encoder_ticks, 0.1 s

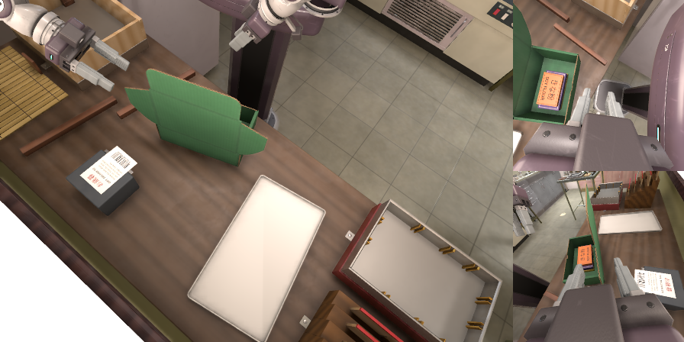R joints 23 49 11 76 -126 -83 39, 507 -184 250, 0 88 -48, 100 0 0, 56. L joints -14 -2 28 137 -104 -32 32, 261 21 230, 0 -54 -84, -100 0 0, 30. Torso joints 808. Base. Camera 874 198 795, -43 -2 -90, -32 94 13
2311,2608,2178,2917,620,1098,2489,56,1893,2020,2367,3611,869,1679,2411,30,808,0,0,2048

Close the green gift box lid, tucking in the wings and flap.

2310,2638,2173,2888,621,1096,2494,56,1908,2091,2261,3564,743,1648,2546,30,808,0,0,2048
